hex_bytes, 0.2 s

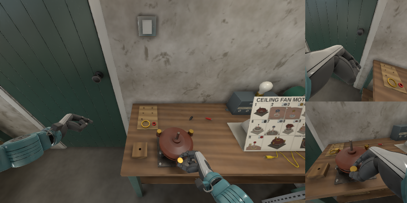R 124 533 196, -64 71 29, 42 0 91, 11, tips 14 29 124, 16 64 126, 7 45 63. L -285 431 324, 63 64 44, 57 0 -82, 0, tips 21 -44 80, 18 -48 124, 6 -44 74. Base. Head 0 43. Camera 632, 0 68 73, 100 0 0

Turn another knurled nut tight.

800800800800800800DF57FC7E68047F681C805800800800800800800800800800FFF800800800800800800800800800800800800800800
